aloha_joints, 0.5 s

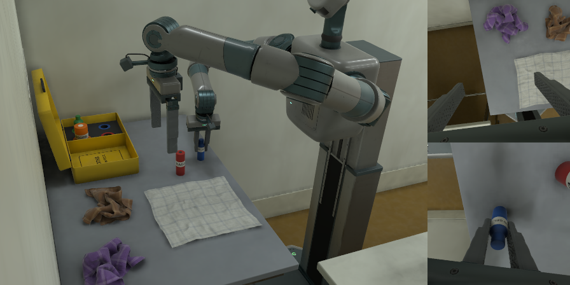R joints 57 62 -87 138 -120 99 -3, 356 -351 55, -5 -25 -97, 98 -18 0, 29. L joints 120 29 -105 74 -65 97 -137, 678 212 465, 0 0 -100, 0 -100 0, 128. Torso joints 764. Base. Camera 973 1223 1045, -34 -80 -49, -93 37 4
[2.097, 0.505, -1.832, 1.294, -1.134, 1.701, -2.383, 1.00, 0.997, 1.085, -1.518, 2.412, -2.103, 1.731, -0.047, 0.22, 0.764, 0.000, 0.000, 0.000]

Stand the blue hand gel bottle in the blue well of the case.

[2.098, 0.505, -1.832, 1.295, -1.134, 1.701, -2.382, 1.00, 1.069, 1.118, -1.465, 2.426, -1.995, 1.769, -0.086, 0.20, 0.764, 0.000, 0.000, 0.000]
